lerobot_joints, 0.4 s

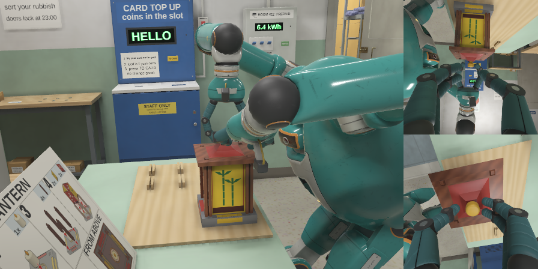R joints 142 24 -79 89 114 -89 104, 375 133 226, 3 -1 -100, 99 -15 3, 40, tips 0 -29 145, 12 28 146, -12 28 146. L joints 95 123 -75 113 -10 72 -1, 372 293 259, 2 -87 -49, 100 2 0, 31, tips 0 25 145, 12 -24 147, -12 -24 147. Torso joints 386. Base. Camera 512 952 464, -9 -96 -27, -99 10 -3
{"right_j1.pos": 142.2, "right_j2.pos": 23.8, "right_j3.pos": -78.9, "right_j4.pos": 88.6, "right_j5.pos": 114.2, "right_j6.pos": -88.9, "right_j7.pos": 103.6, "right_grip.pos": 32, "right_thumb_x.pos": 0.0, "right_thumb_y.pos": -29.0, "right_thumb_z.pos": 145.5, "right_index_x.pos": 11.5, "right_index_y.pos": 28.0, "right_index_z.pos": 146.3, "right_middle_x.pos": -11.5, "right_middle_y.pos": 28.0, "right_middle_z.pos": 146.5, "left_j1.pos": 95.4, "left_j2.pos": 122.9, "left_j3.pos": -74.7, "left_j4.pos": 113.4, "left_j5.pos": -9.8, "left_j6.pos": 72.2, "left_j7.pos": -1.2, "left_grip.pos": 25, "left_thumb_x.pos": 0.0, "left_thumb_y.pos": 24.5, "left_thumb_z.pos": 145.1, "left_index_x.pos": 11.5, "left_index_y.pos": -24.1, "left_index_z.pos": 146.8, "left_middle_x.pos": -11.5, "left_middle_y.pos": -23.9, "left_middle_z.pos": 146.7, "t1.pos": 386.2, "forward.pos": 0.0, "left.pos": 0.0, "turn_left.pos": 0.0}

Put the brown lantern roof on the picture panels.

{"right_j1.pos": 144.9, "right_j2.pos": 30.5, "right_j3.pos": -75.6, "right_j4.pos": 91.7, "right_j5.pos": 118.4, "right_j6.pos": -93.5, "right_j7.pos": 102.8, "right_grip.pos": 63, "right_thumb_x.pos": 0.0, "right_thumb_y.pos": -48.9, "right_thumb_z.pos": 145.6, "right_index_x.pos": 11.5, "right_index_y.pos": 47.5, "right_index_z.pos": 146.4, "right_middle_x.pos": -11.5, "right_middle_y.pos": 48.3, "right_middle_z.pos": 146.5, "left_j1.pos": 95.3, "left_j2.pos": 122.8, "left_j3.pos": -74.7, "left_j4.pos": 113.5, "left_j5.pos": -9.8, "left_j6.pos": 72.0, "left_j7.pos": -1.2, "left_grip.pos": 25, "left_thumb_x.pos": 0.0, "left_thumb_y.pos": 24.3, "left_thumb_z.pos": 145.1, "left_index_x.pos": 11.5, "left_index_y.pos": -24.2, "left_index_z.pos": 146.8, "left_middle_x.pos": -11.5, "left_middle_y.pos": -23.8, "left_middle_z.pos": 146.6, "t1.pos": 387.0, "forward.pos": 0.0, "left.pos": 0.0, "turn_left.pos": 0.0}
